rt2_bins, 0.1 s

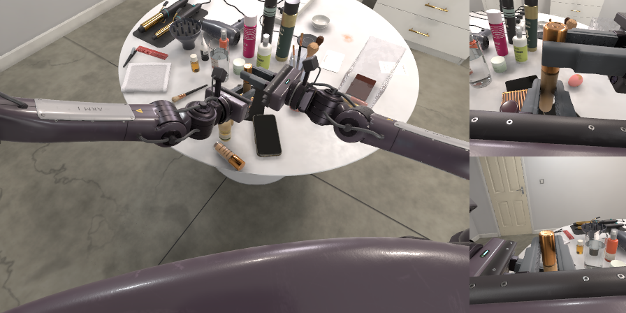R 599 -138 989, 70 71 0, 71 -70 0, 20. L 600 -136 923, 66 -67 -34, -71 -71 0, 19. Camera 122 -14 1401, 50 -9 -86, -18 -98 0

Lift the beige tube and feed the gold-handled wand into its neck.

0 128 128 128 128 128 128 172 128 128 128 128 128 128 224
